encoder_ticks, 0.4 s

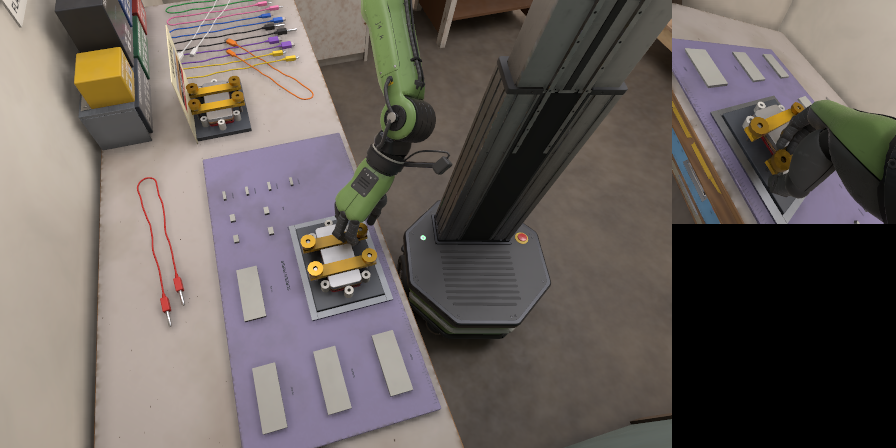R joints -39 49 104 -49 84, 271 -463 70, -1 1 -100, 69 -73 -1, 37, tips 15 21 124, 24 72 125, 6 73 125, -10 40 66. Torso joints 921. Base. Camera 651 -512 728, -51 0 -86, 0 100 1
1606,2610,3229,1496,3007,37,15,21,124,24,72,125,6,73,125,-10,40,66,921,0,0,2048

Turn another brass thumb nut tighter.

1608,2608,3229,1490,3008,30,15,25,124,24,68,125,6,69,125,-10,40,66,921,0,0,2048
